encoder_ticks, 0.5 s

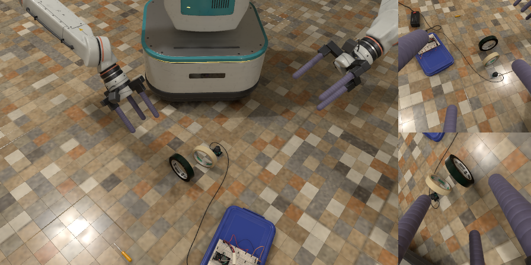R joints 136 84 24 134 69 37 -8, 497 -226 208, 43 50 -76, 75 -66 -1, 83. L joints 143 78 35 114 130 51 -55, 577 240 385, 32 -76 -56, -82 -52 24, 116. Torso joints 41. Camera 1142 -127 915, -64 8 -77, 7 100 4
3598,3006,2319,3578,2829,2467,1959,83,3678,2930,2446,3347,3525,2626,1420,116,41

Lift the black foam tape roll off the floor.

3387,2797,2442,3545,2546,2399,2404,77,3678,2931,2446,3348,3525,2626,1419,116,41
